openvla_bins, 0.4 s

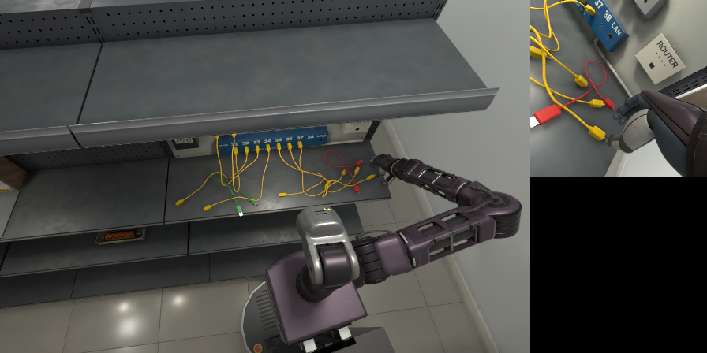R 438 -22 1045, 8 40 91, -37 -84 40, 25, tips 13 21 104, 17 58 105, 3 58 105, -11 58 102, -23 60 92. Base. Camera 2001, -1 -50 -87

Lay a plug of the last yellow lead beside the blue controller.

129 130 129 128 128 127 79 128 128 128 128 128 128 128 128 128 128 128 128 128 128 128 128 128 128
